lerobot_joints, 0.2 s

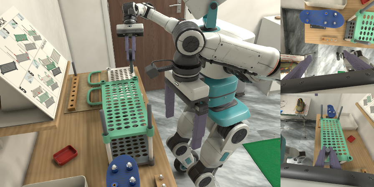R joints 126 75 -99 127 -57 61 -14, 388 -146 318, 28 65 -70, 92 -40 0, 15. L joints 141 57 -118 83 -66 109 -157, 439 399 345, 0 0 -100, 0 -100 0, 128. Torso joints 336. Base. Camera 709 802 786, -29 -78 -56, -92 39 -5
{"right_j1.pos": 126.0, "right_j2.pos": 75.4, "right_j3.pos": -99.0, "right_j4.pos": 127.0, "right_j5.pos": -56.6, "right_j6.pos": 60.8, "right_j7.pos": -14.2, "right_grip.pos": 12, "left_j1.pos": 140.7, "left_j2.pos": 57.1, "left_j3.pos": -117.8, "left_j4.pos": 82.6, "left_j5.pos": -66.3, "left_j6.pos": 109.3, "left_j7.pos": -157.0, "left_grip.pos": 100, "t1.pos": 336.4, "forward.pos": 0.0, "left.pos": 0.0, "turn_left.pos": 0.0}

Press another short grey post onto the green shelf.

{"right_j1.pos": 124.7, "right_j2.pos": 75.9, "right_j3.pos": -99.7, "right_j4.pos": 130.7, "right_j5.pos": -59.2, "right_j6.pos": 58.0, "right_j7.pos": -11.6, "right_grip.pos": 0, "left_j1.pos": 140.6, "left_j2.pos": 57.2, "left_j3.pos": -117.8, "left_j4.pos": 82.6, "left_j5.pos": -66.3, "left_j6.pos": 109.3, "left_j7.pos": -157.0, "left_grip.pos": 100, "t1.pos": 336.4, "forward.pos": 0.0, "left.pos": 0.0, "turn_left.pos": 0.0}
